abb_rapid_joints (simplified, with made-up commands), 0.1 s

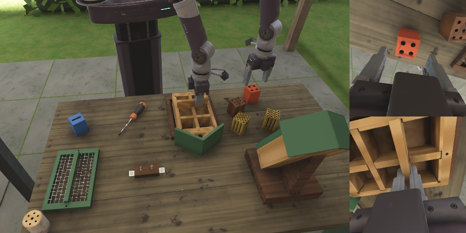R joints -40 80 -4 77 0 27 142, 426 117 80, 0 0 -100, -98 20 0, 12. L joints 28 51 28 83 0 17 -31, 412 379 114, -1 0 -100, -5 -100 0, 78. Torso joints 871. Base. Camera 1106 -220 763, -66 23 -71, 33 95 0
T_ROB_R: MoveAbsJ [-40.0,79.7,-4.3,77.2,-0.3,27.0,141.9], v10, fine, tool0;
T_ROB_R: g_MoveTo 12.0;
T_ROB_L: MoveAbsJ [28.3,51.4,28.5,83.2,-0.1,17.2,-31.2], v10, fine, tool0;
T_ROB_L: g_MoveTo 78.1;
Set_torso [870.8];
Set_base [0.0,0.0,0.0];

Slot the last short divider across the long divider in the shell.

T_ROB_R: MoveAbsJ [-39.9,81.0,-4.1,76.2,0.1,26.4,141.5], v60, fine, tool0;
T_ROB_R: g_MoveTo 6.9;
